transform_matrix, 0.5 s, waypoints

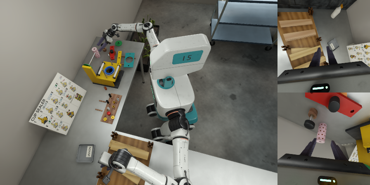R 528 -672 126, 77 10 -63, -15 99 -2, 65. L 484 379 307, 51 0 -86, 75 -50 44, 25. Base. Camera 231 449 1209, 1 -46 -89, -98 16 -9
right matrix: -0.622 -0.149 0.768 0.528 -0.111 0.989 0.101 -0.672 -0.775 -0.022 -0.632 0.126; gripper: 0.065
left matrix: 0.431 0.748 0.506 0.484 0.866 -0.500 0.001 0.379 0.254 0.437 -0.863 0.307; gripper: 0.025
base: 0.000 0.000 0.000

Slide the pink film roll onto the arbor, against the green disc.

right matrix: -0.636 -0.087 0.767 0.540 -0.057 0.996 0.066 -0.685 -0.770 -0.002 -0.638 0.105; gripper: 0.062
left matrix: 0.431 0.748 0.505 0.484 0.866 -0.500 0.002 0.379 0.254 0.437 -0.863 0.307
